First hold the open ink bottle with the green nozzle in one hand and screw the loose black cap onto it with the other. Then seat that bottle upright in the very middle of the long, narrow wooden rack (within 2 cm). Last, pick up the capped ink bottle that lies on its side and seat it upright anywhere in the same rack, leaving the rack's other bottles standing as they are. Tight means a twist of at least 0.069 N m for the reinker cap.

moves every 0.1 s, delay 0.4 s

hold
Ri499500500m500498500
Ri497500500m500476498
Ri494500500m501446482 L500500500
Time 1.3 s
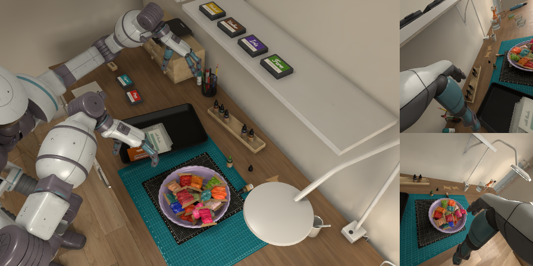C550 R440759443500600500597500475119t521486652i530630654m506630655e388718339 L475760559500600500403500524119t521514652i530370654m506370654e383779620

Ri493500499m502435454
Rm502454449
Rm502481465
hold
Rm500499493
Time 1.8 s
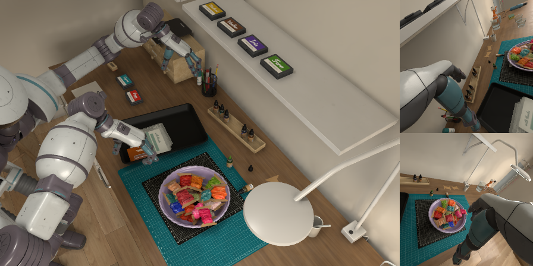C550 R440759443500600500597500475101t521486652i525629653m506586643e388718339 L475760559500600500403500524119t521514652i530370654m506370654e383779620

Rm500500495
Rm500500496
Li501500500m501500500
Li503500500m502500500
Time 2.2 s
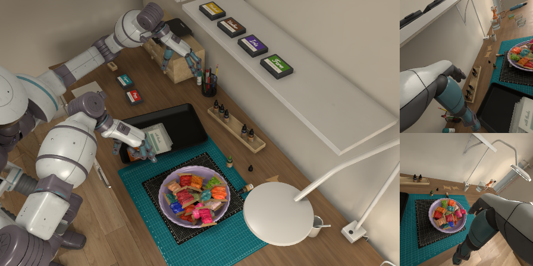C550 R440759443500600500597500475083t521486652i522626654m508554598e388718339 L475760559500600500403500524119t521514652i530370654m506370654e383779620

Lm503500500
Li502499500
hold
Li501500500
hold
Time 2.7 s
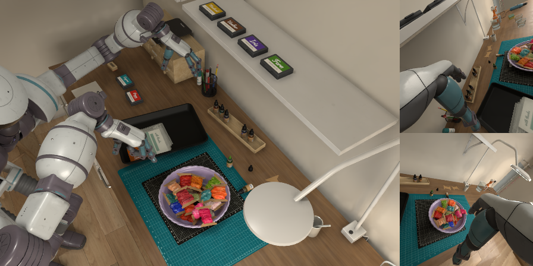C550 R440759443500600500597500475083t521486652i522626654m508554593e388718339 L475760559500600500403500524119t521514652i531371654m507370654e383779620

Li500503501
L502501498500499500500t500497501i500506501m500504500
L506503494500498500500t500493501i500509501m500507500
L512506489500496500500t500490501i500510500m500510500
L518509483500493500500t500490500i500510500m500510500
L524512477500490500500t500490500i500510500m500511500
L530514472500488500500t500490500i500510500m500511500
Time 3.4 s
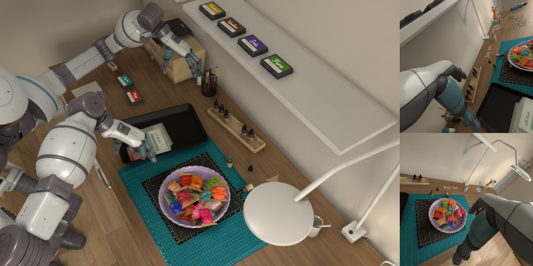C550 R440759443500600500597500475083t521486652i522626654m508554593e388718339 L476760558500600500403500524119t521513652i533374655m509371654e384780620

L533516469500487500500t500490500i500510500m500511500e534506474
L535517468501487500500t500489500i500510500m500510500e532502475
L534518468501487499500t500489500i500510500m500510500e532506471
L534519467500487499500t500489500i500510500m500510500e533511466
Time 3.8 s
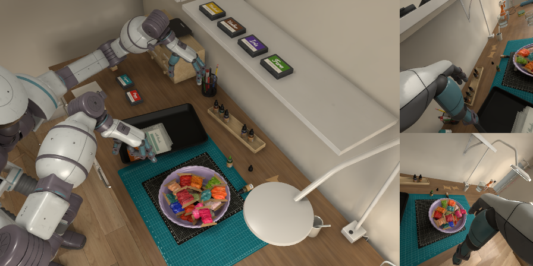C550 R440759443500600500597500475083t521486652i522626654m508554593e388718339 L483764551500600500401500514094t522500653i533387655m509384654e392782614

L534521468500487499500t500490500i500511500m500511500e531511465
L534523469501487499500t500491500i500511500m500511500e529512464
L533524469500487499500t500491500i500506500m500511500e526511465
L533525469500487499500t500491500i500506500m500505500e524510464
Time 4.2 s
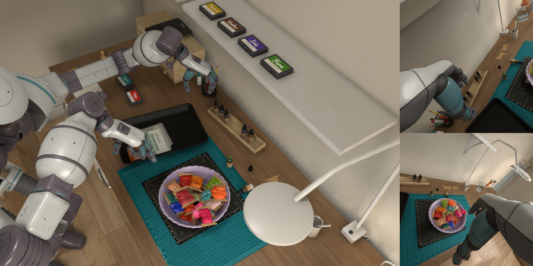C550 R440759443500600500597500475083t521486652i522626654m508554593e388718339 L498771538499600500400499494067t522487653i533401655m509398654e407785602

L532527471501487499500t500492500i500504500m500505500e522510464
L531529471501488499500t500500499m500502499e520509464
L531531472500488499500t500496499i500505499m500505499e517510465
L530531472500488499500t500498500i500501500m500502500e516509464
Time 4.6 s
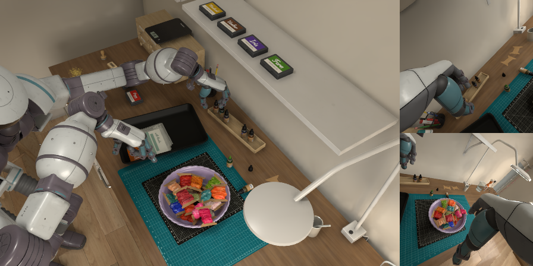C550 R440759443500600500597500475083t521486652i522626654m508554593e388718339 L512780524499600500403499475041t522475653i533414655m509412655e420790586

L529532473500488499500t500499500i500501499m500499500
L529533473500489499500t500496500i500501500m500501500
L529534473500489499500t500501500i500499500m500499500
L529534474501488499500t500498500i500501500m500501500
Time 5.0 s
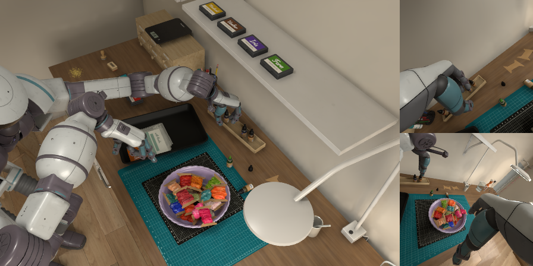C550 R440759443500600500597500475083t521486652i522626654m508554593e388718339 L526792511499600500409499458031t522469653i533418655m509417654e430793570

L529534474501489499500t500501500i500498500
L528533474500489499500
L523531479500491499500e508500465
L516529486500494499500e504502477
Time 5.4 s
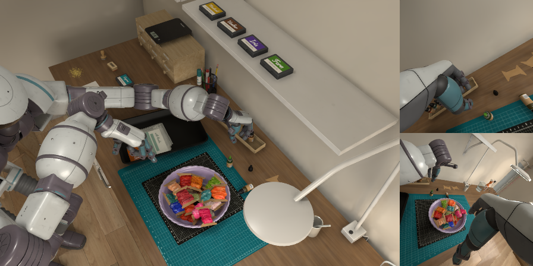C550 R440759443500600500597500475083t521486652i522626654m508554593e388718339 L537804501499600500417499445026t522466653i533420654m509418654e436797553

L508525494500496499500
L503520498
L500512501
L500505501
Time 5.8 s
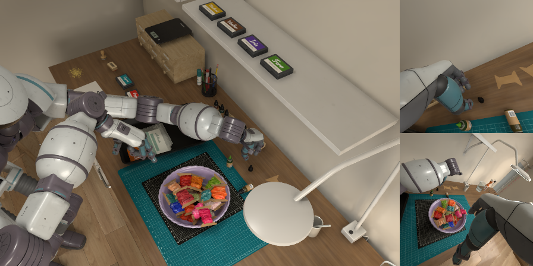C550 R440759443500600500597500475083t521486652i522626654m508554593e388718339 L549817490499600500427499431028t522466653i533418654m509418654e441797535

hold
L500500500
hold
L500503501
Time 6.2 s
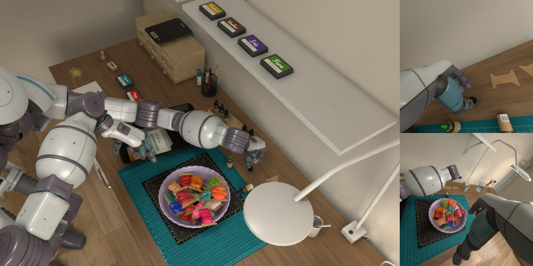C550 R440759443500600500597500475083t521486652i522626654m508554593e388718339 L552827487500600500431500428028t522466653i533418654m509418654e441799532

L500507501
L499512501
L498516501
L498519502500501501500
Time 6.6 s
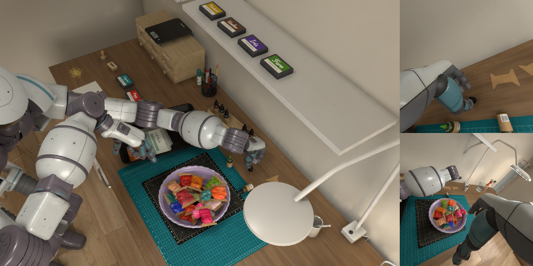C550 R440759443500600500597500475083t521486652i522626654m508554593e388718339 L552827487500600500431500428028t522466653i533418654m509418654e441799532

L498520502
L499516502500500500500
L499513501
L499508500
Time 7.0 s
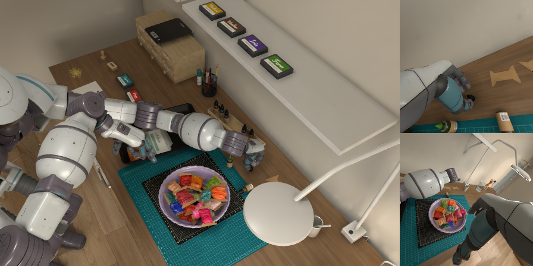C550 R440759443500600500597500475083t521486652i522626654m508554593e388718339 L552833487500600500430500428028t522466653i533418654m509418654e440802532

hold
Lt500498500i500501500
Lt500495499i500503499m500502499
L500503500t500492498i500504499m500503499
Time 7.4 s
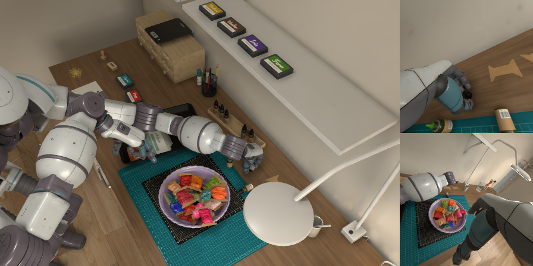C550 R440759443500600500597500475083t521486652i522626654m508554593e388718339 L551839488500600500430500428028t522466653i533418654m509418654e438805533

L500502500
L500500499m500502500
Lt500498500i500502500
Lt500498500m500501500
Li500502500m500501500
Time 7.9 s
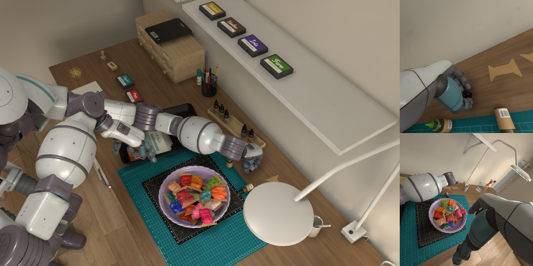C550 R440759443500600500597500475083t521486652i522626654m508554593e388718339 L551839488500600500430500429020t522461651i534420654m509421653e438806533

Ri500499500 Lt500498500m500502500
Rt500503501i500496500 L500497500t500499500m500501500
Rt500507501i499494500 L500492500t500502501e502494503
Rt500510501i499494499 L500484500t500503501i500500501
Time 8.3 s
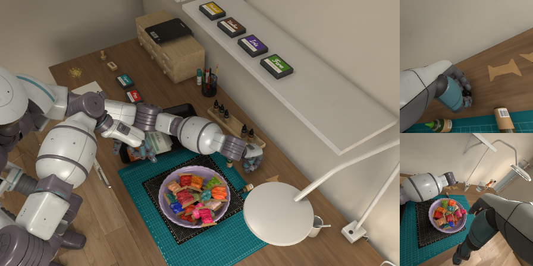C550 R440759443500600500597500475083t521486652i522626654m508554593e388718339 L551839488500600500430500428016t522458651i534421654m509422653e438806533

Rt500510500i500496498 L500476500t500502501m500499501
Rt500510500i500497498 L500468499
Rt500510500i500496499 L500460500t500499500i500502499m500501500
R502501501501501500500t500511500i500493500 L500455500t500501501i500502500m500500501
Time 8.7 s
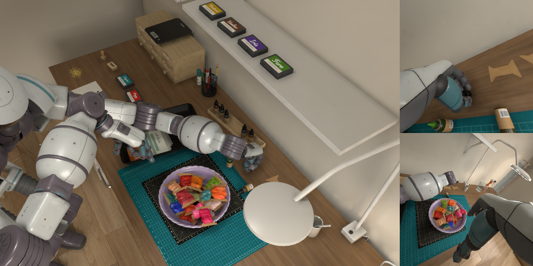C550 R440759443500600500597500475072t522492653i521615657m508554593e388718339 L551837488500600500430500428015t522459652i534422654m509423653e438805533

R506503504502504499500t500511500i500490500 L500452500t500498501i500504500m500504501e508475499
R513507508505507498500t500511500i500490500 L500452499e508473498
R520511512507510498500t500511500i500490500 L501452500t500496500i500505500m500505500e507473496
R526514515509513496500t500510500i501490500 L500453500t500495500i500504500m500506500e507474494
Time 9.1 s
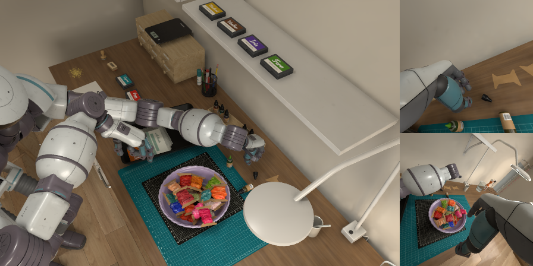C550 R440759443500600500597500475057t522505653i521610655m508554593e388718339 L551822488500600500430500428016t522460652i534423654m509423654e441799533

R519510512507510496500t500509500i500495500 L500468500i500505500m500506500e504482496
R508504505t500502500i500495500 Lt500496500i500505500m500506500
R501499500501501499500t500502500 Lt500496500i500505500m500505499
Rt500502499i500495499 L500501500t500495500i500504500
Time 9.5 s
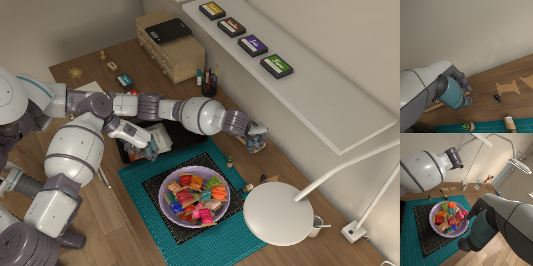C550 R445761447502600506594500466039t522517653i521598655m508554593e391720341 L551804488500600500430500428010t522458653i534427654m509427655e444788532

Rt501513498i502486498m500500497 Lt500499500i500501500
R500500500t500501500i500501500m500501500 L500500500t500496498i499502499m500502499
Ri499504501m500500501 Lt500492497i499504498m500504498e501490508
Rm500500502 Lt501491497i499505498m500504498e501481515
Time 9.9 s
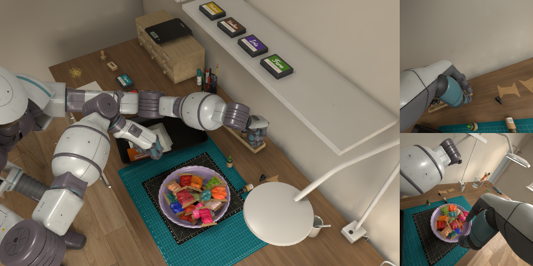C550 R450764450506599513590500457028t521524653i522591655m508554593e394722344 L551795488500600500430500428000t522452653i534434655m509435654e445784531

Lt500496499i500502499m500502499e501477516
Ri500501500 Lt500499500i500501500m500501500e501477514
Le501477513
Le500477512
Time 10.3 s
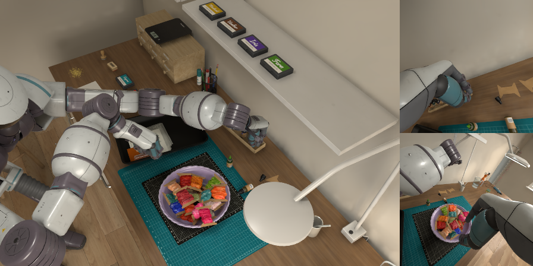C550 R450764450506599513590500457023t522528653i522588655m509554592e394722344 L551796488500600500430500428000t522449652i533436654m509436654e445782532

Le500476510
Le499475510
Le499474509
L500499499e499474506
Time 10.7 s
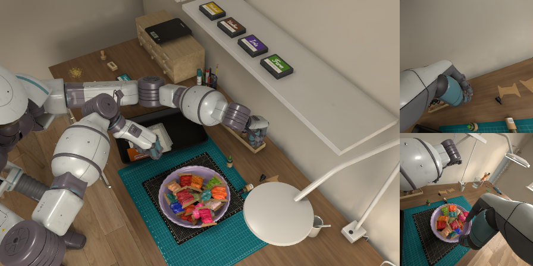C550 R450764450506599513590500457026t521526653i522590655m509554593e394722344 L551796488500600501430500428000t522450653i534436654m509436654e446772538

Le499475504
Le499475503
Le498474503
Le498474501
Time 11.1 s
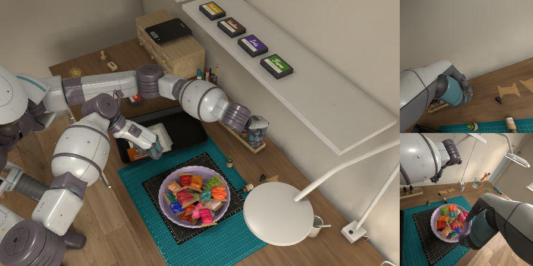C550 R450764450506599513590500457026t521526653i522590655m509554593e394722344 L551796488500600500430500428000t522450653i534436654m509437654e445761542

hold
hold
hold
hold
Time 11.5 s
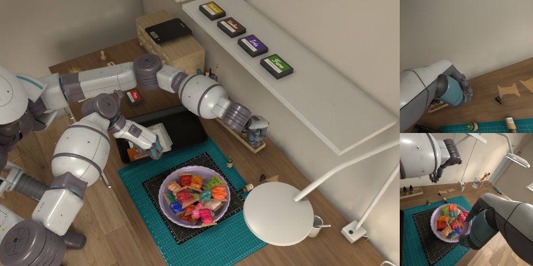C550 R450764450506599513590500457026t521526653i522590655m509554593e394722344 L551796488500600500430500428000t522450653i534436654m509437654e445750544

hold
hold
Lt500505501i501491502m499504496
Lt500519504i499474505m498513482
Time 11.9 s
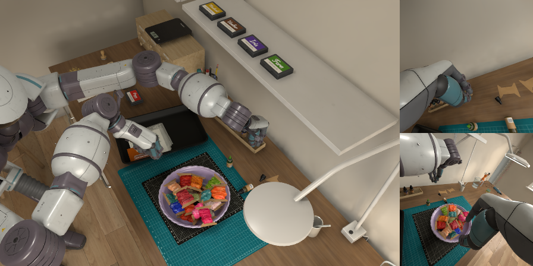C550 R450764450506599513590500457026t521526653i522590655m509554593e394722344 L551795488500600500430500428000t522450653i534436654m509437654e444747544

Lt498542503i494453503m498515460
Lt500551499i492454499m500506452
Lt501536497i490465494m501496463
Lt501523496i493481495
Lt500513497m501497494
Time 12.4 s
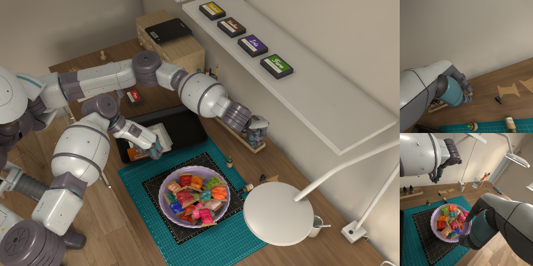C550 R450764450506599513590500457026t521526653i522590655m509554593e394722344 L551795488500600500430500428003t522456655i534424657m508443647e444747544

Li498497499m501499498
Lt499500500i499501500
L500501500500502500500t500495501i499504501
L501502499501504501500t500491501i500507501
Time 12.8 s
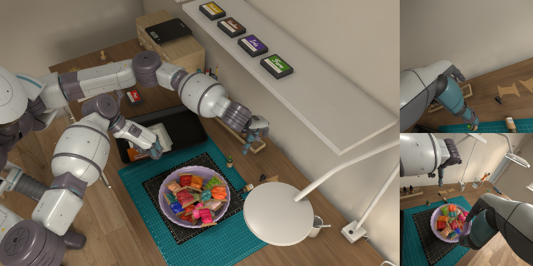C550 R450764450506599513590500457026t521526653i522590655m509554593e394722344 L551795488500600500430500428076t522506654i523374654m508447595e444747544

L503503498502507502500t500490501i500509501
L504504496503511502500t500490500i500510500
L505506495504515502500t500490500i500510500
L506507494505519503500t500490500i500510500e500499500
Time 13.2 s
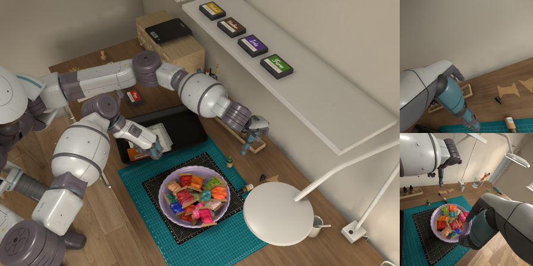C550 R450764450506599513590500457026t521526653i522590655m509554593e394722344 L551795488500600500429500429081t521511653i521374654m509446594e444747544

L506508493505522503500t500490500i500510500e500500502
L506509492506523503500t500489500i500510500e500501501
L506510493506523502500t500490500i500510500
L506509492507523502500t500491500i500510500
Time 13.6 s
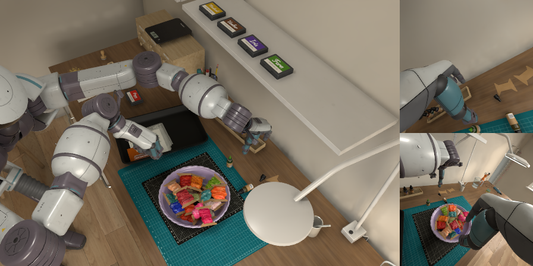C550 R450764450506599513590500457026t521526653i522590655m509554593e394722344 L553797486497600505419500441061t522497653i522387655m509446594e444748544

L506510493507523501500t500491500i500511500
L506509492507524500500t500491500i501510500
L506510493507524500500t500491500i501505500
L505510493507523499500t500497500i500504500e499504506
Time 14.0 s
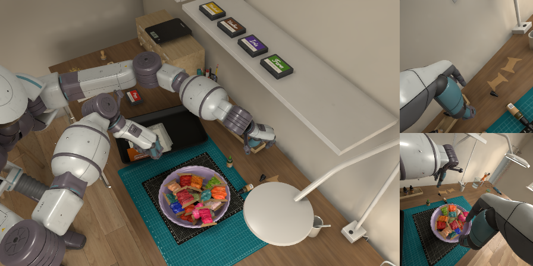C550 R450764450506599513590500457026t521526653i522590655m509554593e394722344 L555801484495599516404500471041t521484654i522400655m509446593e444748544

L505510493506523498500t500497500i500502500e499501507
L505509493506524498500t500498499i500504499m500500499
L505508494506523498500t500499500i500501500
L504511495506523497500t500499500
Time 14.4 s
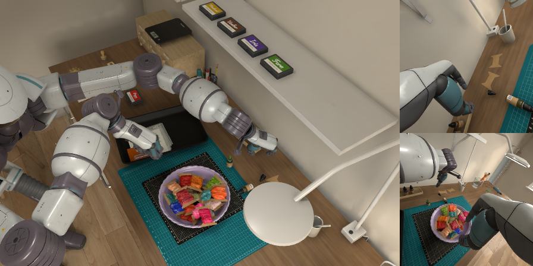C550 R450764450506599513590500457026t521526653i522590655m509554593e394722344 L558804481501596527400500502026t521475654i522411655m509446593e445750544

L504516495505522496500
L504525495504519496500
L503530497503513498500e499513504
L501529499501507499500e500510502
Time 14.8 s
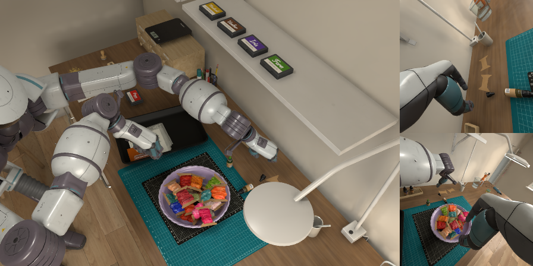C550 R450764450506599513590500457026t521526653i522590655m509554593e394722344 L561809478516592536409500541020t522471653i523415654m509446593e444752547

L500524500
L500517500
L500508500
L500503500
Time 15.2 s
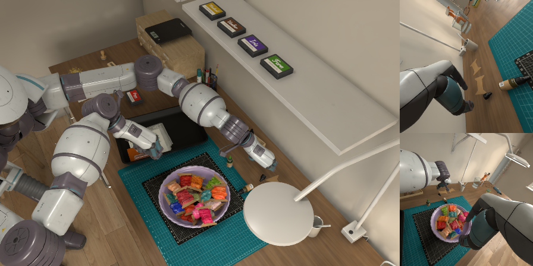C550 R450764450506599513590500457026t521526653i522590655m509554593e394722344 L563818476530588536423500564020t522470653i522414655m509446592e443757550

hold
hold
L500501500
L500505500
